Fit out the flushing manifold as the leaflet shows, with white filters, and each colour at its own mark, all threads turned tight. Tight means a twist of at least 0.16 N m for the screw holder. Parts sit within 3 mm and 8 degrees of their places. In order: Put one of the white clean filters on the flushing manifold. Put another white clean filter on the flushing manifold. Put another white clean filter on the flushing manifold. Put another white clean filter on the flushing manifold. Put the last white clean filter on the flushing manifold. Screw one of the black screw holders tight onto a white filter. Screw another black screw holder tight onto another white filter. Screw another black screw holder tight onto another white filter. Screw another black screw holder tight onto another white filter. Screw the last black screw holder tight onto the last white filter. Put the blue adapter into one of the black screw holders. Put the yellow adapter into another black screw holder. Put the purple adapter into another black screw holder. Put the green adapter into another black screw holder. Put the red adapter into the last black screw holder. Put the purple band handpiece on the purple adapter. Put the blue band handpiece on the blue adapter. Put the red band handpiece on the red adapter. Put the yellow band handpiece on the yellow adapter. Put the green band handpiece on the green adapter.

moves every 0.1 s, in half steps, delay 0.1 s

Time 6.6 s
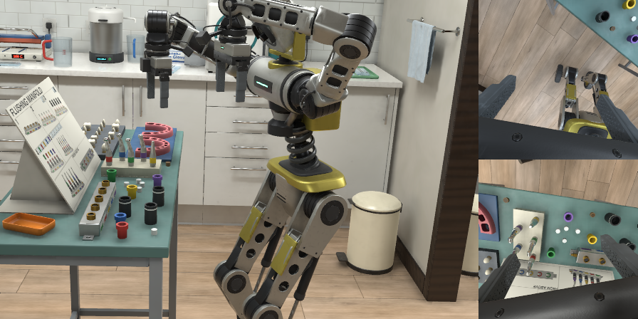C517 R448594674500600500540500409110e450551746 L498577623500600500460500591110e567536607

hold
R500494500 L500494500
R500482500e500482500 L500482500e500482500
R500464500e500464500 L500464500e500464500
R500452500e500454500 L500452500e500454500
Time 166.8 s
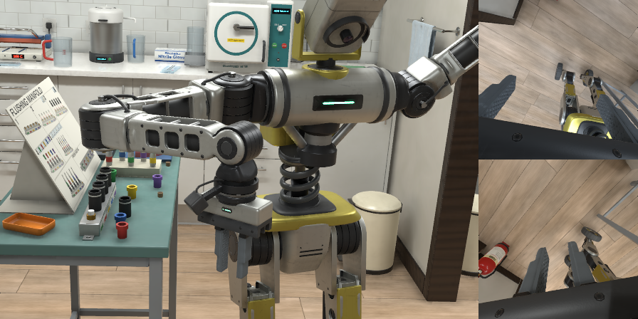C517 R503619478500600500415500552028e443570521 L639559543500600500406500466110e659519612

R497500503500502500500 B508500506
L497500500 B502500499
R499498502 B500500493
B500500486
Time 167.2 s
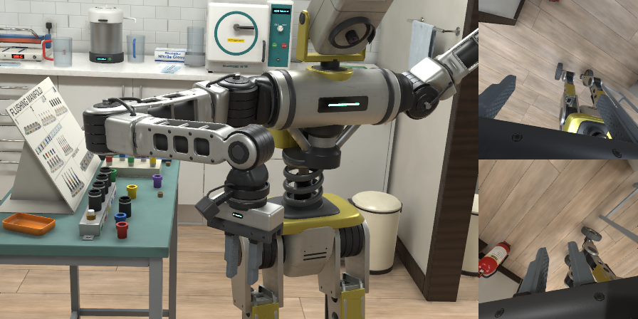C517 R505619475500600500414500552028e446570515 L641559542500600500406500465110e661519610

B500500479
R500500500 L501500498 B500500473
B500500467
R499500502 B500500461
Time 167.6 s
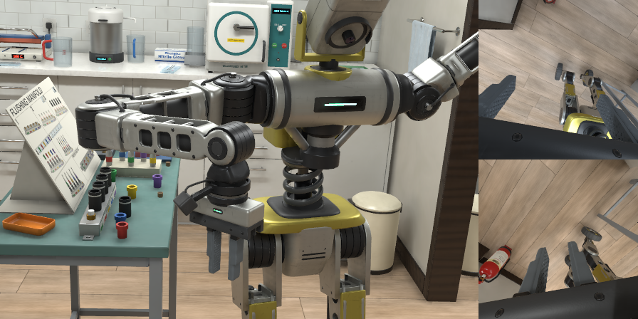C517 R497619478500600500418500558028e441570521 L637559536500600500404500472110e661519603

L498500499 B501500455
R497500500 B501500450
B500500444
B500500439
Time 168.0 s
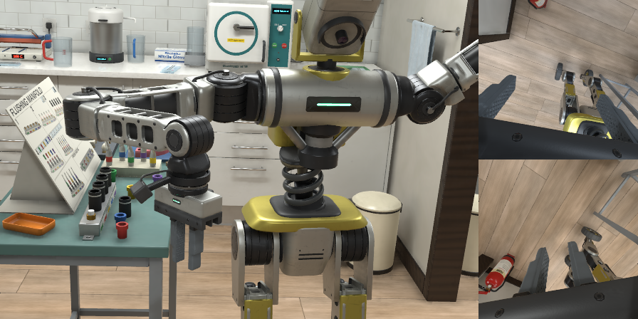C517 R480619486500600500427500569028e432570536 L627559523500600500401500486110e661519588

B500500435
L498500499 B500500431
B500500427
R499500502 B500500424
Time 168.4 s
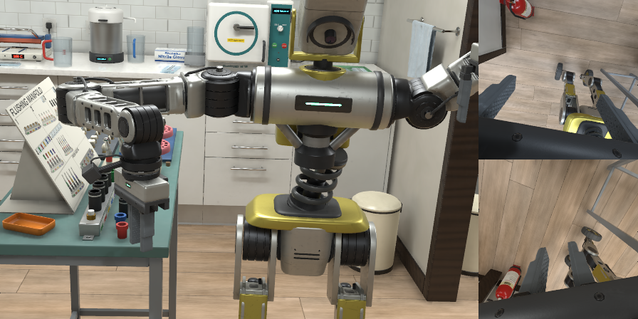C517 R459619502500600500443500582028e422570560 L610559509500600500400500506110e657519566

L500500500 B500500422
B500500420
B500500418
B500500416
